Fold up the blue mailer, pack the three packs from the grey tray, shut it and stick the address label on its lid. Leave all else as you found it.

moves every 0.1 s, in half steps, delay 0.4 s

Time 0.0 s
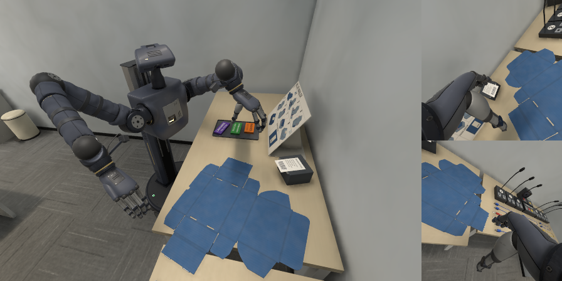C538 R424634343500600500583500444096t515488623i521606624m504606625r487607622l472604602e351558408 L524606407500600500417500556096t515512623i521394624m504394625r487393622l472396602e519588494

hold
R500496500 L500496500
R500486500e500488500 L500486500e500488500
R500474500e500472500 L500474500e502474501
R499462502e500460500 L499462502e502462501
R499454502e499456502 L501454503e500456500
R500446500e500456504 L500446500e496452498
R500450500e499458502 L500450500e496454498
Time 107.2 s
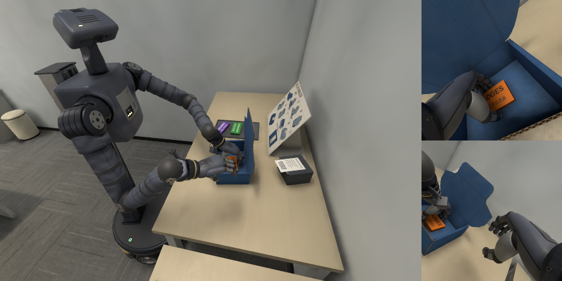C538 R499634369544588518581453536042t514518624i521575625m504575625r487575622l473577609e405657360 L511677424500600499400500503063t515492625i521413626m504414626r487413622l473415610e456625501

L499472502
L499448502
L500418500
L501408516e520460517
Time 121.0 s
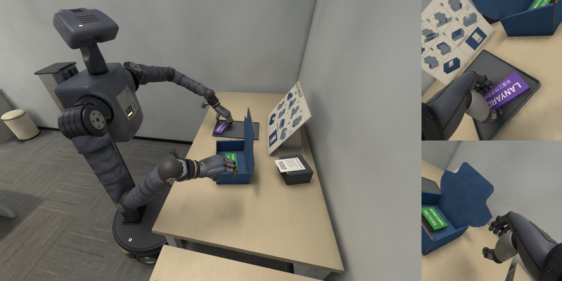C538 R500634369544588518581453536042t514518624i521575625m504575625r487575622l473577609e405657360 L505675513500600500413500549047t516485624i521423625m504423625r487423622l473427609e420604565

L500496500
hold
hold
hold
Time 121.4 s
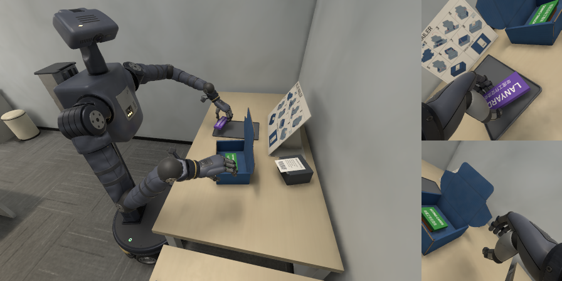C538 R499634369544588518581453536042t514518624i521575625m504575625r487575622l473577609e405657360 L505666513500600500413500549047t516485624i521423625m504424625r487424622l473427609e418601567

L508474450500484500500
L517448401500470500500
L522438379500464500500t499488498m500504499r501502499
L521446376500466500500e585524440
L515464373500474500500
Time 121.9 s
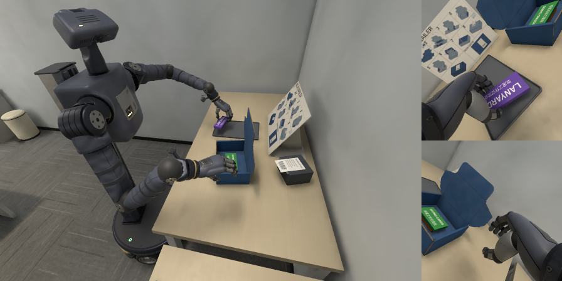C538 R499634369544588518581453536042t514518624i521575625m504575625r487575622l473577609e405657360 L505666512499600500412499547047t516486624i521423625m504424625r487424622l473427609e418600567

L510482370500480500500
L506494369500484500500
L506498366500486500500
L504500365500488500500e566520388
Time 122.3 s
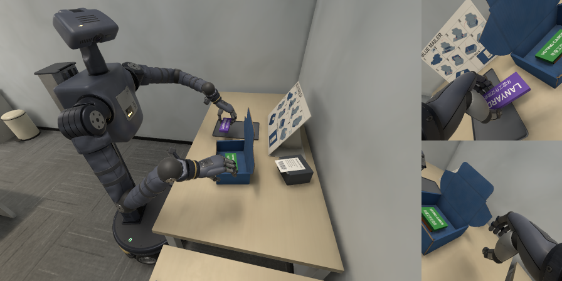C538 R499634369544588518581453536042t514518624i521575625m504575625r487575622l473577609e405657360 L509654486500600500403500524047t516486624i521423625m504424625r488424621l473427609e432606557

L503502367500488500500e557512383
L505506372500488500500e546510380
L504516383500490500500e531512386
L502548422e509522426
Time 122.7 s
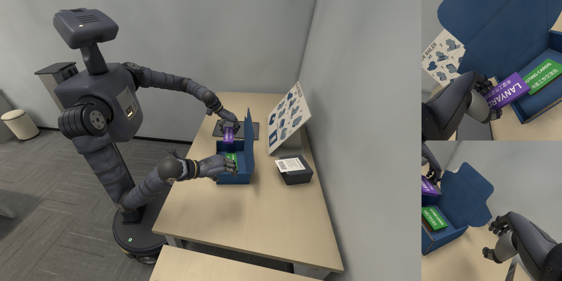C538 R499634369544588518581453536042t514518624i521575625m504575625r487575622l473577609e405657360 L511652457499600500401499512047t515486624i521424625m504424625r488424621l473427609e450613536

L499576466499498497500e490534466
L498572495e485532490
L499550502
L499524502
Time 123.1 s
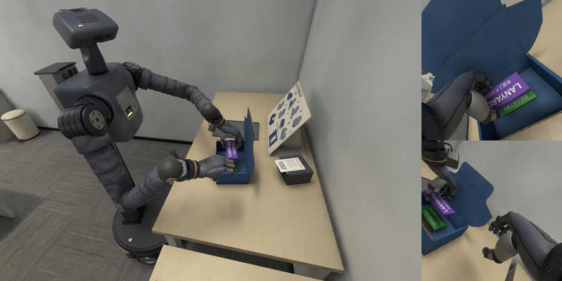C538 R499634369544588518581453536042t514518624i521575625m504575625r487575622l473577609e404657360 L512655430499600500400499504047t515486624i521424625m504424625r488424621l473427609e460615510

L498508499
hold
hold
Lt499491499i500505500m500503500r500501500
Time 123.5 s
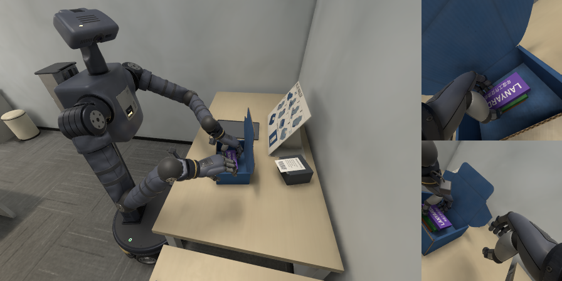C538 R499633369544588518581453536042t514518624i521575625m504575625r487575622l473577609e405657360 L512669428500600500400500503047t515486624i521424625m504424625r488424621l473427609e458621505

Lt500497500i500502500m500501500
Lt500501500i500499500m500499500r500499500l500499500
Lt500502500i500498500m500498500r500498500l500497500
Lt500503500i500496500m500496500r500496500l500496500
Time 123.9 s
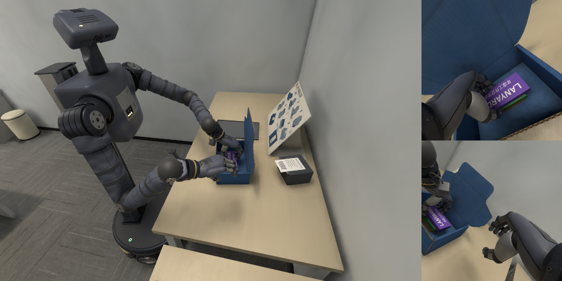C538 R499634369544588518581453536042t514518624i521575625m504575625r487575622l473577609e405657360 L511669428500600500400500503047t515486624i521424625m504424625r488424621l473427609e457622505

Lt500504500i500496500m500496500r500495500l500495500
Lt500505500i500494500m500493500r500492500l500490500
Lt500503500i500495500
hold
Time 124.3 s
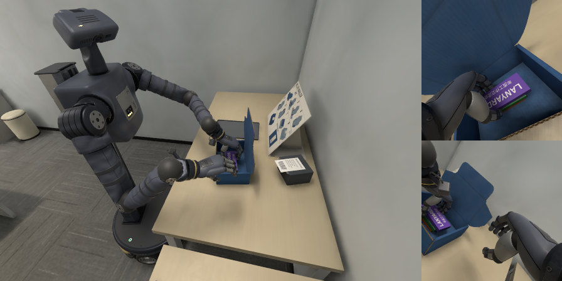C538 R499634369544588518581453536042t514518624i521575625m504575625r487575622l473577609e405657360 L511669428500600500400500503051t515488624i521422625m504422626r488422621l473425609e457622505

Ll500498500
Ll500498500
L500496500l500498500
L500492500
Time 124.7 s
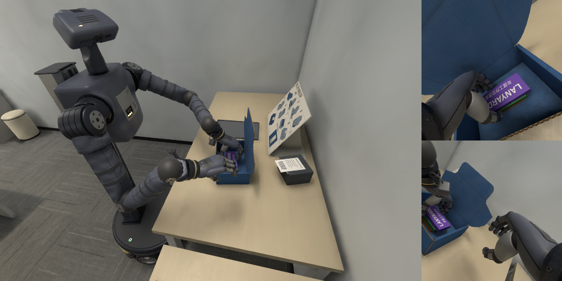C538 R499634369544588518581453536042t514518624i521575625m504575625r487575622l473577609e405657360 L511669428500600500400500503063t515492624i521415626m504415626r488414621l473415609e457622505

L500478500
L500466500
L500470500
L500482500
L500492500
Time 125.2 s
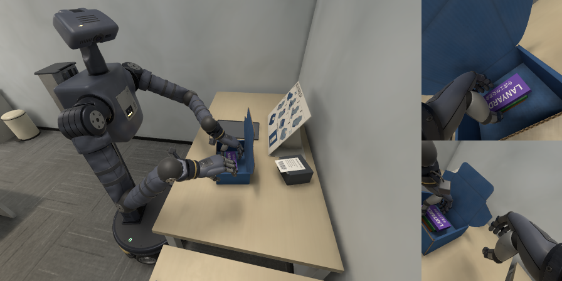C538 R499634369544588518581453536042t514518624i521575625m504575625r487575622l473577609e405657360 L512668428500600500400500503063t515493624i521415626m504414626r488414621l473412609e457622505

hold
hold
L500448500t500495500i500504500m500504500r500504500l500504500
L499394502t500487500i500512500m500512500r500512500l500511500e524452501
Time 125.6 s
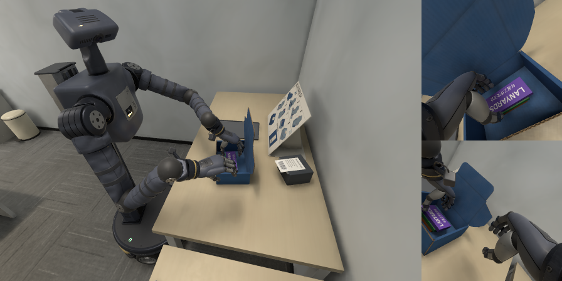C538 R499634369544588518581453536042t514518624i521575625m504575625r487575622l473577609e405657360 L512663428500600500400500503063t515493624i521415626m504414626r488414621l473412609e459620505

L496374503502502496500m500512500r500512500l500511500e527442505
L492378503502506492500t500489500i500511500m500511500r500511500l500510500e522446505
L491380504499508488500t500497500r500505500l500503500e519446507
L490380506501508485500t500498500r500503500l500503500e518444509
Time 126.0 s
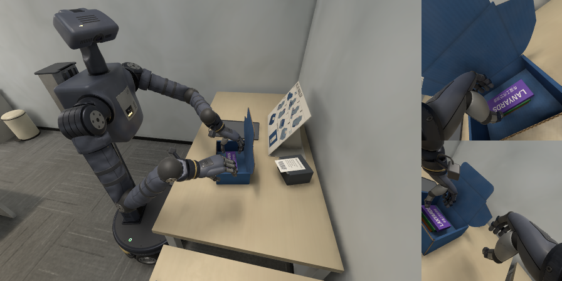C538 R500634369544588518581453536042t514518624i521575625m504575625r487575622l473577609e405657360 L512655428500600499400500503058t515490624i521417626m504417626r488416621l473415610e459618505

L490380506501510485500t500501500e516442508
L495382506501510485500t500495499i500503499m500502499
L521398504500508487500t500498500i500500499m500500499
L553422502501506489500i500499500
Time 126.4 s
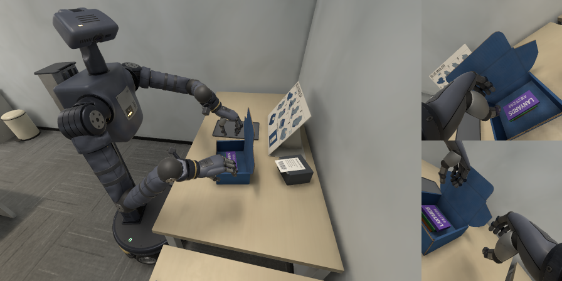C538 R499634369544588518581453536042t514518624i521575625m504575625r487575622l473577609e404657360 L510628429508600500401508507034t515479624i521430626m504429626r488429621l473426610e464606507

L588458500501504494500m500499500
L605490497
L571504498
L524504501
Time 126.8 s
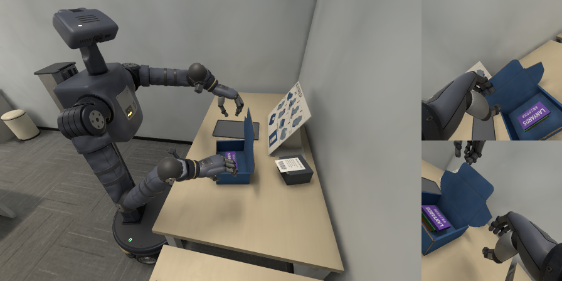C538 R499633369544588518581453536042t514518624i521575625m504575625r487575622l473577609e405657360 L513604430519598499403519514030t515476624i521431625m504431625r488429621l473427610e468594508

hold
L497500501
L500504500t500496500i500504500m500503500r500504500l500503500
L505524498i500502499m500500501l500505500
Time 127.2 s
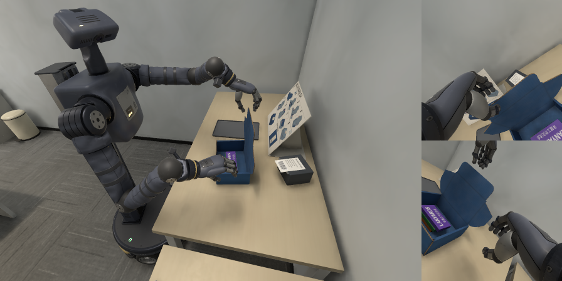C538 R500634369543588518581453536042t514518624i521575625m504575625r487575622l473577609e404657360 L530601429520598499403520515032t515477624i521430625m504430625r488429621l473427610e469589504

L508544497t500492498i500504499m500501500e496516507
L510548498t500499500i500501500e495522504
L509540500t500497499i500502500m500502499e496520503
L504524500t499502501i500500501m500503500
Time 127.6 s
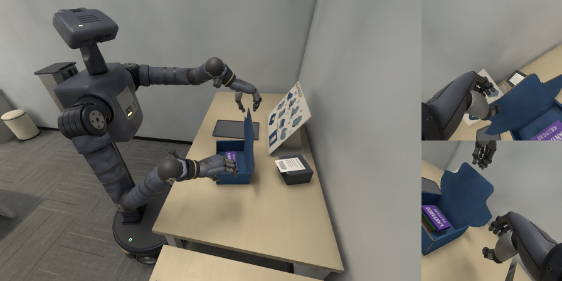C538 R499634369544588518581453536042t514518624i521575625m504575625r487575622l473577609e404657360 L530601430521598499403521515028t515475624i521432625m504431625r488431621l473429610e469589504

Lt500499500m500501500
Lt500495499i500502500m500501500
Lt500499500i500501500
Lt500498501i500504500m500503501r500504500l500505500
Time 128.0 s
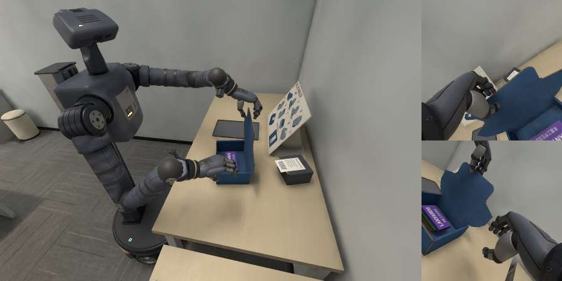C538 R499634369544588518581453536042t514518624i521575625m504575625r487575622l473577609e404657360 L532611429520598499403520515023t515471624i521434625m504432625r488433621l473432610e468594504

Lt500499501i500505500m500504500r500505500
Lt500497500i500505500m500504500r500505500l500506500
Lt500496500i500505500m500505500r500505500l500506500
Lt500496500i500505500m500505500r500505500l500506500
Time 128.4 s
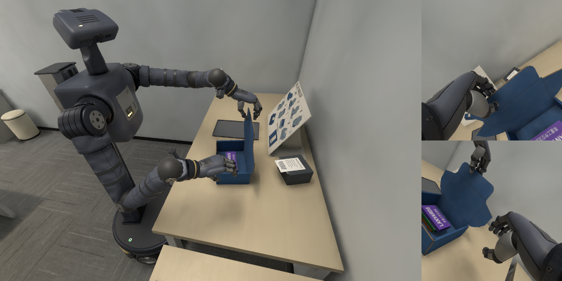C538 R499634369544588518581453536042t514518624i521575625m504575625r487575622l473577609e405657360 L532611429521598499403520515020t515469624i521435625m504434625r488433621l473432610e468594505

Lt500496500i500505500m500505500r500505500l500506500
Lt500496500i500506500m500505500r500505500l500506500
Lt500496500i500506500m500505500r500505500
Lt500496500m500505500r500505500
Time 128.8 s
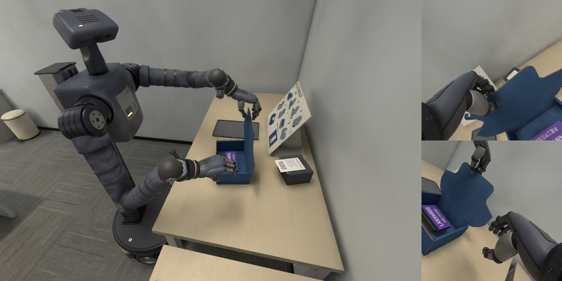C538 R499634369544588518581453536042t514518624i521575625m504575625r487575622l473577609e405657360 L532611429521598499403520515011t515466624i521441626m504439625r488440622l473440610e468594505

Lt500499500i500503499m500503500r500504500l500502499
Lt500494498i500505498m500500499r500505500l500503500
Lt501488496i499508497m500501499l500503500
L496502500500500496500t501484494i499509496m500502498r500502499
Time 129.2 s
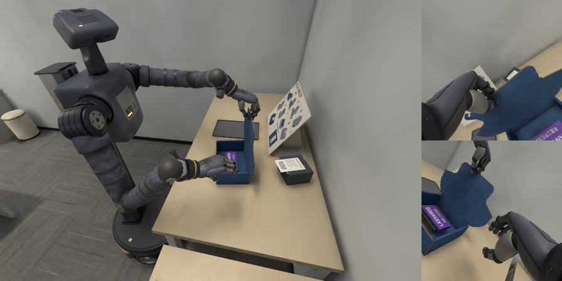C538 R499634369544588518581453536042t514518624i521575625m504575625r487575622l473577609e405657360 L532611429521598499403520515002t515462625i521446626m504445625r488446622l473447610e468594505

L478506500500500473500t501485494r500503499
L458510503499500450500t501485494i499510496l501502499
L447514502498500443500r501503499
L447520502499500441500r501504498
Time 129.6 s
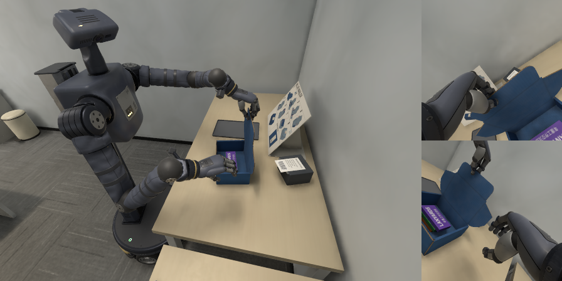C538 R499634369544588518581453536042t514518624i521575625m504575625r487575622l473577609e405657360 L532611429521598499403521515000t516462625i521447626m504447625r487450622l472449610e468594505

L454530501498498438500t501485495i500510497e476552526
L462538501497498440500e474554520
L468546502499500441500e473556509
L475552501499500441500e473556500
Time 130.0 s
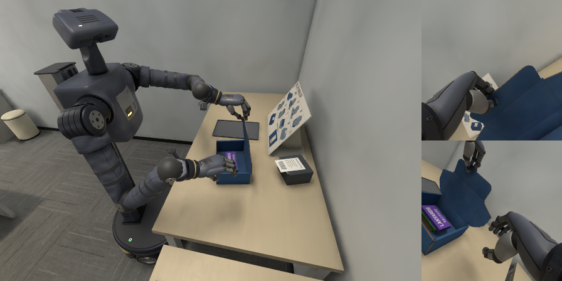C538 R499633369544588518581453536042t514518624i521575625m504575625r487575622l473577609e405657360 L524612429554584498417554515000t515461624i520447626m504448624r487450622l472449610e465601512

L482554500497498440500e477552493
L488550501498500443500t501487495i498512495e481542484
L494534499500500464500
hold
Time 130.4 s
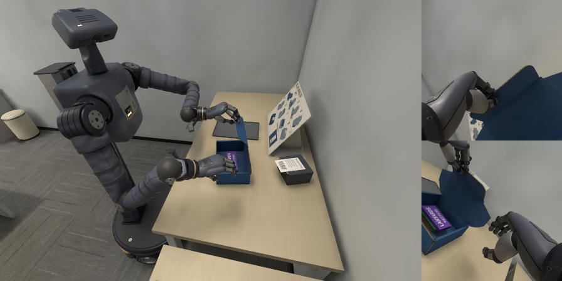C538 R499633369544588518581453536042t514518624i521575625m504575625r487575622l473577609e404657360 L516617430586551497450585514000t515460624i522447627m504447624r487450622l472449609e460612516

hold
hold
Rt501505500i500496500m500495500r500495500l500494500 L504510502497500501500t501493498i500506498m500501500r501502499
L504518505493500501500t501500500i501500500m500501500r500501500
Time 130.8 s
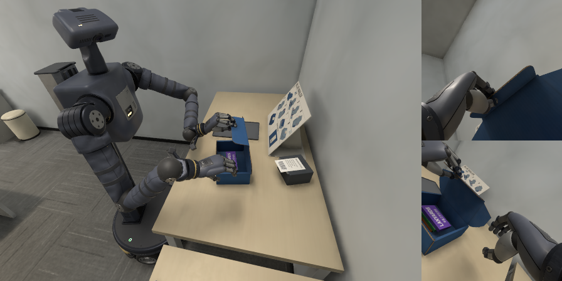C538 R499633369544588518581453536042t514518624i521575625m504575625r487575622l473577609e404657360 L514623430598520497480597513000t515460624i521447626m504447624r487450622l473451609e456620514

Rm500495500r500495500 L505524507491498500500t500502500i500499500m500498500r500499500l500498500
Rt500500501m501500500 L504526509491498500500t500503500i499498500m500497500r500497500l500497500
Rt500507499i500497500m500498499 L505526512491496500500t499503500i499497500m500496500r500496500l499495500
Rt500502500i500498500m500499500 L508526511490496502500t499508500i500490499m500492500r500493499l498489501
Rt501508499i500497500m500497500 L515536510492498507500t500515500i500483498m500487500r500483499l499482501
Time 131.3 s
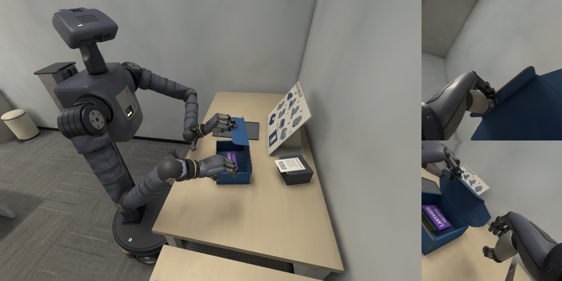C538 R499633369544588518581453536035t515522624i521572625m504571625r487572622l473573609e404657360 L514624430598520496481597511000t516461624i521446627m504447624r487450622l473451609e455621514

Rt501516496i500492498m500494499 L525544508494498517500t500516500i500480497m501481500r500480498l500478500
Rt500502500i500499500m500499500 L530536507497496537500i500483496m501481499r502484498e503496504
Rt499493502i500502501m500502501 L522524505500498549500i500495499m501488498r502487497l501491499e507486513
L481510506500500536500i500502501m500495499r502492498e498494517
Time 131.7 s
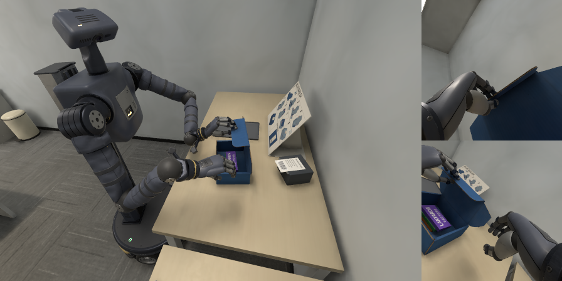C538 R499634369544588518581453536028t515526624i521569625m504569625r487569622l473572609e404657360 L514628431598519496481598504010t515465624i521439627m503441625r487443623l472445609e453625512

Rt500494501m500502500 L443502511496500516500i500506502m500501500r501496499e486508522
Rt500498500 L444494548482504513500i500508501m500504501r499505502e474504559
L464488587464506522500i500509500m499508501r499508502e460490601
L487486614451508529500i500508500m499508501e444474627
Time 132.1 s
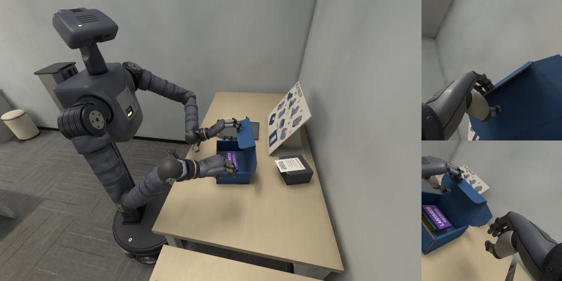C538 R499634369544588518581453536021t515531623i521567625m504567625r487569622l473572609e404657360 L518636432591541497459591501049t515480624i521418623m505416624r488420620l472423609e453625513

R504500502504502502500 L502486624444510530500m499507501r499504501e433454636
R517500502523508507500e509498500 L513488619442510531500i500499500m500506500e426442628
R532500503542518515500e515494497 L523486604441510533500m500501500r500501500e425438608
R538502501550522516500e513494491 L534490583441510533500e437442580
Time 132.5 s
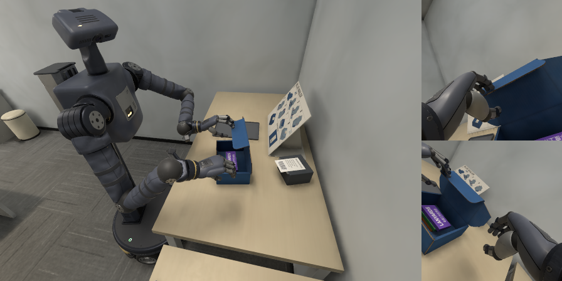C538 R499634369544588518581453536029t515525625i521568625m504569625r487569622l473572609e404657360 L508635441584553487446584491045t515481624i521423625m505418624r488420621l472422609e448624526

R538502499551522515500e514498503 L544494567439510532500e451450556
R539502502553522516500e513498505 L551496559438510533500
R538502504552524517500e510496498 L553500550441512533500
R537504503550524516500e509498505 L558508518451510526500
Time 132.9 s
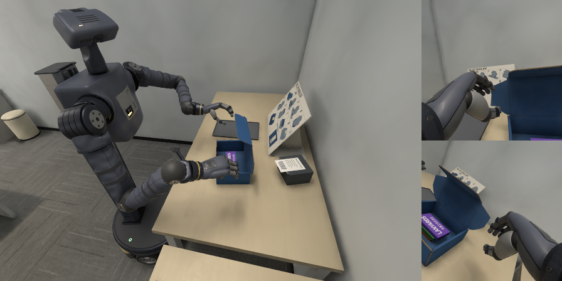C538 R503633370540587530585453522029t515525625i521568625m504569625r487569622l473572609e407656360 L510632465568559457427558464040t515481624i521426625m504426625r487424622l472422609e433613553

R537504503550522516500e511500510 L556518488462506521500
R537506503553522516500e509500509 L535514480478504511500
R537506503553522516500e504498500
R535504507552524517500e503496495 L500500500500500500500
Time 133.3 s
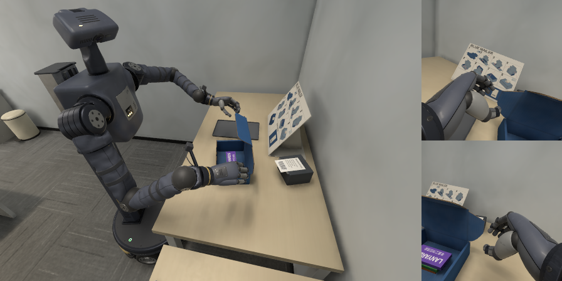C538 R511633371538574556592462489029t515525625i521568625m504569625r487569622l473572609e409656360 L520631477549547426413517453041t515481624i521425625m504425625r488425621l472422609e425604562

R530502507548522516500e504498497
R519502503529514508500e502500501
hold
R500500500
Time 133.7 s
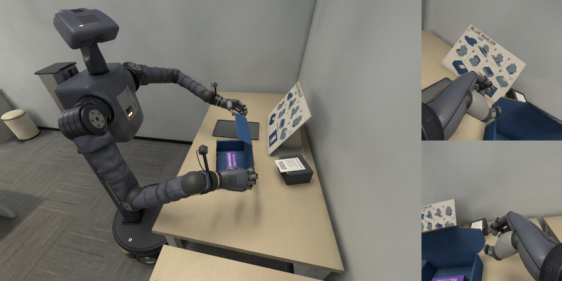C538 R520634373541553575591483462029t515525625i521568625m504569625r487569622l473572609e411655361 L528633475542537417411500455041t515481624i521425625m504425625r488425621l472422609e429606559

R500500500500500500500
R500500500
R501500503t500503500i500497500m500497500r500497500l500497500 L502502496t500496500i500503500m500504500r500504500l500505500
R508508520t500507499m500499500 L507510481t500495500i500504500m500505500r500505500l500506500
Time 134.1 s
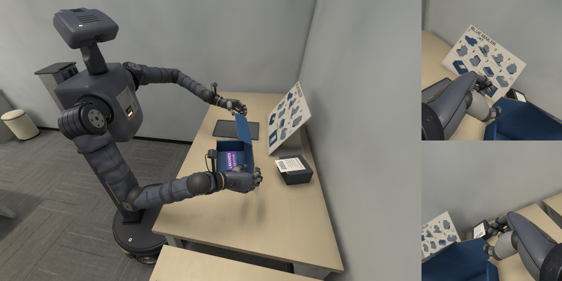C538 R525634374546538581587500451029t515525625i521568625m504569625r487569622l473572609e412655361 L527634475542537417411500455041t515481624i521425625m504425625r488425621l472422609e429606559

R515516537t500502500i500498500m500498500e504502509 L515516465i500504500r500505500l500506500
R520518540t501507499i500496499m500498500e503498499 L519518463t500496500i500504500m500505500r500505500l500506500
R518516531t500498500i500500499e504498500 L517516466t500496500i500504500m500505500r500504500l500504500
R509508518t500498500i500501500m500499500 L510508480t500496500i500504500r500503500
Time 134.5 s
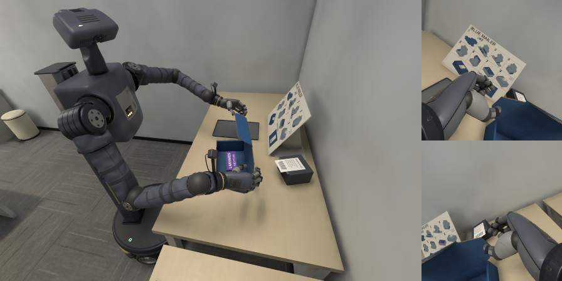C538 R525634374546538581587500451028t515525625i521568625m504568625r487569622l473571609e412655361 L527634475542537417411500455040t515481624i521426625m504426625r488425621l472423609e429606559

L501502494i500501500m500501500
R499498502 Lt500493498i500503499m500501499
Lt500498499i500501500m500501500
Rt500503500i500496500m500496500r500496500l500496500 Lt500498500i500502500m500503500r500503500l500503500
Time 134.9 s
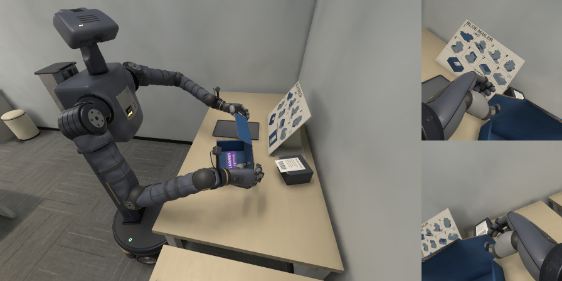C538 R528637382546538581587500451018t515531624i521564625m504566625r487567622l473569609e413655362 L531637467542537417411500455028t515475624i521431625m504432625r488432621l472431609e435610553

Rt500504500i500495500r500495500l500495500 Lt500499501i500502501m500504501r500505500l500505500
Rt500504500i500495500m500495500r500495500 Li500503500m500504500l500505500
Rt500504500i500495500m500495500r500495500l500496500 Lt500497500i500504500m500505500r500505500l500505500
Rt500503500i500495500m500495500r500495500l500496500 Lt500496500i500505500m500505500r500505500l500505500
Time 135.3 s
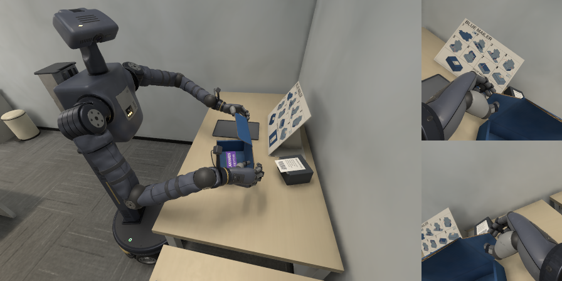C538 R529637383546538581587500451023t515528624i521566625m504566625r487566622l473569609e413655362 L531637466542537417411500455020t515469623i521434625m504434625r488433621l472432609e435611553

Rt500504500i500495500m500495500r500495500l500496500 Lm500505500r500505500l500505500
Rt500504500i500495500m500495500r500499500l500496500 Lt500497500i500505500m500505500r500505500l500505500
Rt500504500i500495500m500495500l500496500 L500500500t499496500i500505500m500505500r500499500l500505500
Rt500499500i500495500m500497500l500496500 Lt499500500i500505500m500505500l500505500
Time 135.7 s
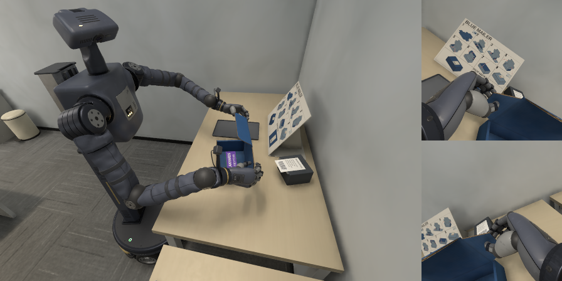C538 R529637383546538581587500451013t515532624i521560625m504560625r487561622l473564609e413655362 L531637466542537417411500455015t515468624i521437625m504439625r488439621l472437609e435611553

Rt500504499i500498499m500499499r500498499l500493500 Lt500501500i500505500m500501500
Rt501510497i499497498m500498498 Lt500498500i500503500m500502499r500501500l501503500
Rt502515495i499496497m500497498 Lt501492498i500502499m500502499r500501500l501503500
Rt501513495l500499500 Lt501487496i499504498m500504498r500502499
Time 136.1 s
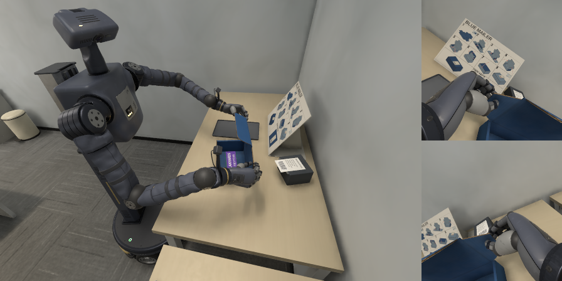C538 R529637382546538581587500451004t515536625i521554626m504555626r487558622l473558609e413655362 L531637467542537417411500455006t515465624i521443625m504445626r488443622l472444609e435611553

Rt501513496i500494498m500495498r501498499l500499500 Lt501485495i499505497m501505497r500502499l500501500
Rt501512496 Lm501506497
Re494492463 Li500505498l500501500
Re490482427
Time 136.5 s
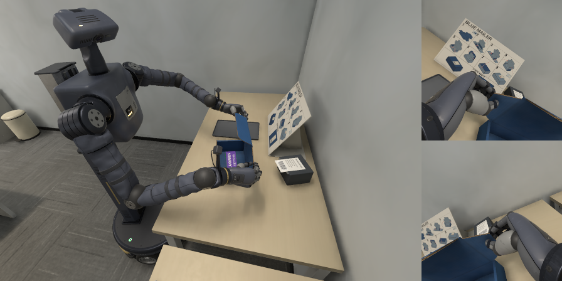C538 R529637383546538581587500451001t515538624i520552625m504555625r487558622l473552609e413655362 L531637467542537417411500455002t515464625i521448625m504446626r488442622l473448609e435611553

Re490472414 Li500506498m500507497
Re493466418
Re497462422
Re500458426
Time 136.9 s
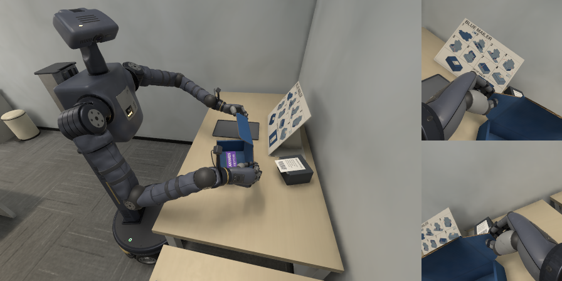C538 R529637383546538581587499451000t515538624i521552625m504554625r488557621l473551609e412655359 L531637466542537417411500455000t515462624i521448624m504446626r487442621l473449609e435611553

Re503454432
Re507452438
Re508452444
Re509452451
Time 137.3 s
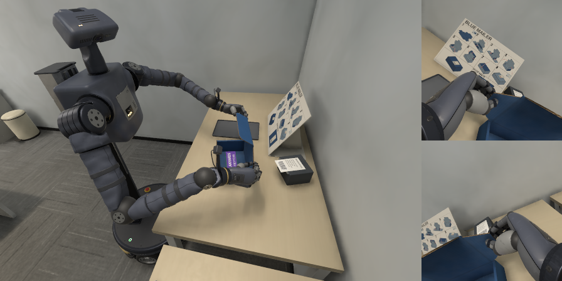C538 R529637383546538581587499451000t515538624i521552625m504554625r488557621l473551609e411648342 L531637466542537417411500455000t515462624i521448625m504446626r488443621l473450609e435611553

Re510452458
Re510454463
R488502505500512500500m501494498r500499500e495494493 L488500496500488500500e492522494
R470502514500530500500e468558540 L470502489500470500500e482556482
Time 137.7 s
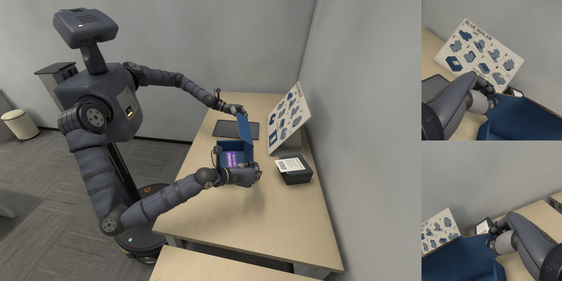C538 R529637383546538581587499451000t515538624i521552625m504554625r488557621l473551609e412638328 L531637466542537417411500455000t515462624i521448625m504446626r488443621l473450609e435611553

R457502518500544500500e455594580 L456502484500458500500e480578465
R453502530500554500500e455610623 L451502473499448502500e492590436
R451502547502562501500e464608663 L449502454499440502500e512592401
R455504562502558501500i499493497m500493496r500497499l500499500e476586674 L452504435498444499500e528582379
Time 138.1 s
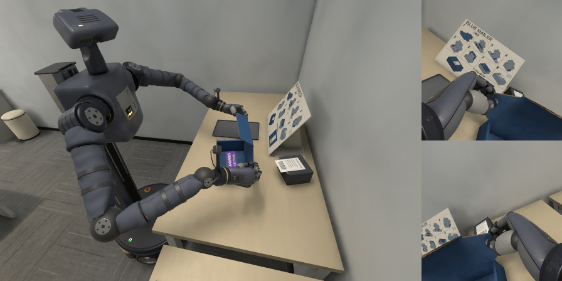C538 R528638383549538579585499448000t515538624i521552625m504554625r488557621l473551609e413631322 L531637466545537419412500452000t515462624i521448625m504446626r488443621l473450609e434612552

R466506575502546501500e492552648 L460506424498456499500e531564374
R472514560502528501500e493524588 L467512436500474500500
R469524529i500493497m500496498 L468522466500490500500t499489496m500503499
R465530511 L465530489
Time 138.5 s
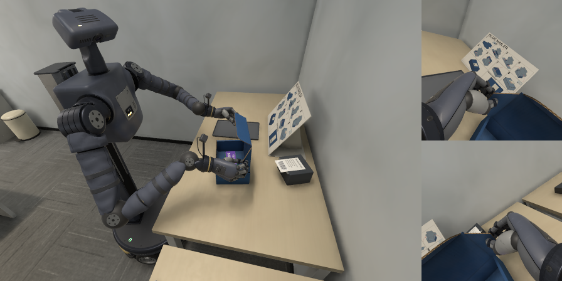C538 R519638388575538555559499420000t515540623i521553625m505554626r488557621l473551609e404652345 L522638463572538442437500423000t515461624i521448625m504446625r488443621l473450609e433630540

R467536508 L467534494499504502500
R471540503501494503500 L472538497499506502500
R475542501501492503500 L474542498499510502500
R478546500501490503500e464496470 L479544498501512503500
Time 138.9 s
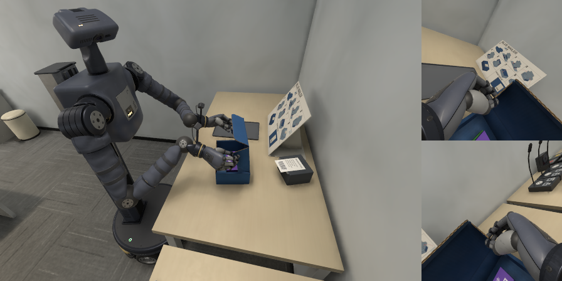C538 R512640397586537536539499408000t516538624i521554625m504552624r488555621l473550609e400659365 L514640453583537459456501410000t516462624i521447625m504448625r488444621l473450609e435640522

R482548500499490502500e469494468 L482546500501510503500e467514517
R488538501499492502500 L489536499499508502500e467516508
L495520497
hold
